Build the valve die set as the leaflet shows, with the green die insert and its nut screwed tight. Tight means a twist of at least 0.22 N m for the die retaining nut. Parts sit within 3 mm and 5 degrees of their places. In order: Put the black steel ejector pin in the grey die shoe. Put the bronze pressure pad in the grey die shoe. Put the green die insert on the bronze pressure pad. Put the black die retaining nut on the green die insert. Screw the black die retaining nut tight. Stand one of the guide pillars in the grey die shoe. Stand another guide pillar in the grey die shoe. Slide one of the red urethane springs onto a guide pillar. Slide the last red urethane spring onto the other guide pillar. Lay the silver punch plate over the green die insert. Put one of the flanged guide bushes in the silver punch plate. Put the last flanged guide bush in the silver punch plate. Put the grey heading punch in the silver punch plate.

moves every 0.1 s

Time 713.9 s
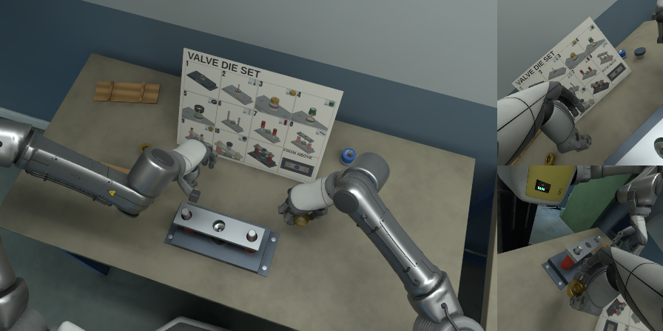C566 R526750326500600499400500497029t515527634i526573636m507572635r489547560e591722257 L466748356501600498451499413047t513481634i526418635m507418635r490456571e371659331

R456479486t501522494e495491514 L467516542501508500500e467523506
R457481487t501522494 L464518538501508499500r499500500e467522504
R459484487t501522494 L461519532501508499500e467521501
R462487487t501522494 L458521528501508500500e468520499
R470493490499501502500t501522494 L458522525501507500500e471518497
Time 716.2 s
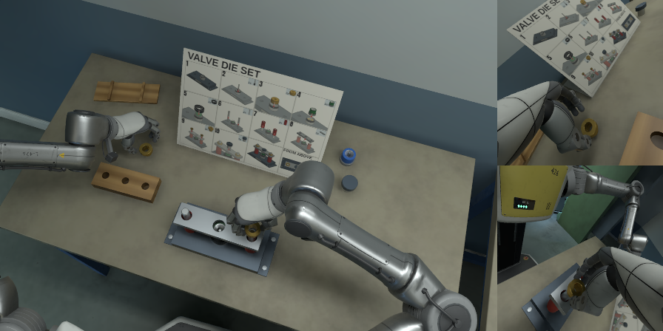C566 R499742317498600497400498499029t515527634i526573636m507572635r489547560e587718267 L422776389500600500427500432048t513481634i525418635m507417635r489456571e338682329

R499501498502500499500t500522494
R498502497503500499500t500522494
R499504497t500522494
R500507499501500500500t500522494
R500514499t500522494
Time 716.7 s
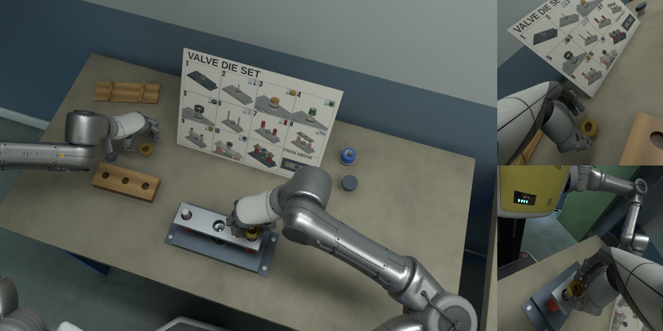C566 R498746317499600500400499499029t515527634i526573636m507572635r489547560e587719266 L422776389500600500427500432048t513481634i525418635m507417635r489456571e338682329

R499520498t500522494
R499516498t500522494
R500509499t500522494
R500504499t500522494
R500503499t500522494
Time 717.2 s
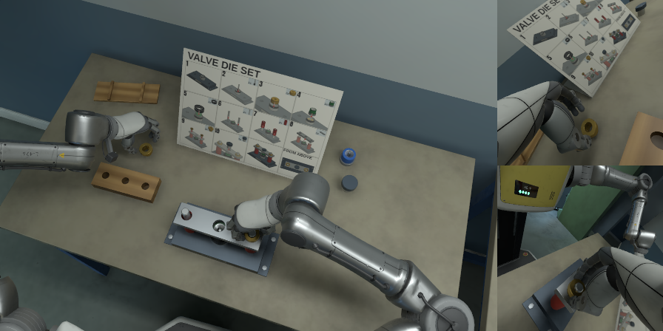C566 R498752317499600500400499499029t515527634i526573636m507572635r489547560e587723265 L422776389500600500427500432048t513481634i525418635m507417635r489456571e338682329

Rt500522494
Rt500522494
Rt500522494
Rt500522494
Rt500522494
R499501498t500522494
R499503498t500522494
